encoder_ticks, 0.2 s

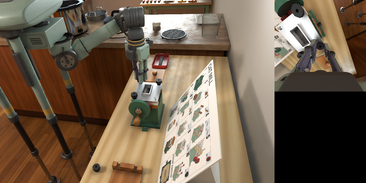R joints -32 109 68 103 -114 -106 48, 631 -179 169, 0 0 -100, -80 59 0, 23. Torso joints 618. Base. Camera 750 -908 645, -15 79 -60, 99 12 -9
1684,3283,2822,3222,751,845,2597,23,618,0,0,2048

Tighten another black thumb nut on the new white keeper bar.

1689,3273,2817,3220,758,836,2936,14,618,0,0,2048
